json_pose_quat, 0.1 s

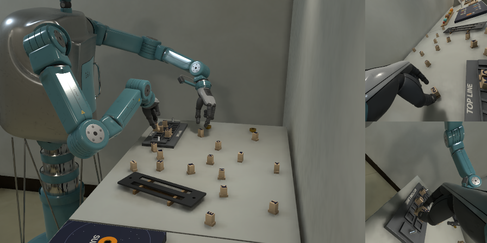R 375 13 77, 18 17 -97, 22 95 21, 4, tips 15 33 124, 16 59 125, 6 45 63. L 559 79 58, -22 -15 -96, -57 82 0, 19, tips 16 -23 124, 15 -71 126, 6 -43 74. Base. Camera 460 -1396 564, 1 95 -32, 100 -2 0
{"right": {"position": [0.375, 0.013, 0.077], "rotation": [0.080, 0.119, 0.985, 0.097], "gripper": 0.004, "thumb": [0.015, 0.033, 0.124], "index": [0.016, 0.059, 0.125], "middle": [0.006, 0.045, 0.063]}, "left": {"position": [0.559, 0.079, 0.058], "rotation": [0.126, 0.293, -0.947, 0.040], "gripper": 0.019, "thumb": [0.016, -0.023, 0.124], "index": [0.015, -0.071, 0.126], "middle": [0.006, -0.043, 0.074]}, "base": [0.000, 0.000, 0.000]}

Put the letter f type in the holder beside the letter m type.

{"right": {"position": [0.374, 0.014, 0.058], "rotation": [0.081, 0.135, 0.982, 0.102], "gripper": 0.000, "thumb": [0.016, 0.045, 0.120], "index": [0.018, 0.046, 0.121], "middle": [0.006, 0.045, 0.062]}, "left": {"gripper": 0.018, "index": [0.015, -0.070, 0.125], "middle": [0.006, -0.044, 0.074]}}
